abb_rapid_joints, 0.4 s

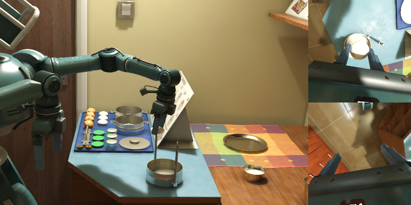R joints 121 68 -101 128 -70 96 -120, 332 -259 275, 1 1 -100, 0 100 1, 110. L joints 100 27 -104 61 106 -96 19, 559 215 202, -17 5 -98, 24 97 0, 47. Torso joints 378. Base. Camera 786 -1288 797, -15 94 -31, 98 18 5
T_ROB_R: MoveAbsJ [120.9,67.9,-100.9,128.1,-70.0,96.4,-119.8], vmax, fine, tool0;
T_ROB_R: g_MoveTo 110.0;
T_ROB_L: MoveAbsJ [100.4,26.7,-103.9,60.9,105.7,-96.4,19.1], vmax, fine, tool0;
T_ROB_L: g_MoveTo 46.9;
Set_torso [378.2];
Set_base [0.0,0.0,0.0];

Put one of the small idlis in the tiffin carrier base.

T_ROB_R: MoveAbsJ [120.7,67.9,-100.3,127.9,-69.8,96.8,-119.8], vmax, fine, tool0;
T_ROB_L: MoveAbsJ [94.0,26.6,-107.4,60.9,104.4,-87.7,18.6], vmax, fine, tool0;
T_ROB_L: g_MoveTo 44.1;
Set_torso [376.4];
Set_base [-0.2,0.0,0.0];
